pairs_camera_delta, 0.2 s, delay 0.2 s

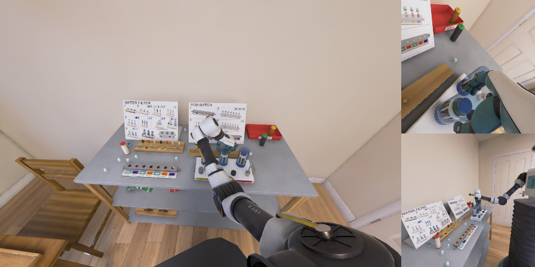R 141 93 770, -1 77 64, 99 -11 14, 60, tips 15 9 124, 23 84 126, 6 85 125, -10 40 66, -22 39 60. Base. Head -22 40. Camera 723, 0 -76 -64

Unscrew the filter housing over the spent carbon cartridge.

position x=+1 y=+0 z=-1 rotation rx=-0.3 ry=+6.0 rz=+4.6 thumb thumb_x=+0 thumb_y=+0 thumb_z=+0 index index_x=+0 index_y=+0 index_z=+0 middle middle_x=+0 middle_y=+0 middle_z=+0 ring ring_x=+0 ring_y=+0 ring_z=+0 little little_x=+0 little_y=+0 little_z=+0 | base forward=+0 left=+0 turn_left=+0.0 | head pan=-0.1 tilt=+0.0
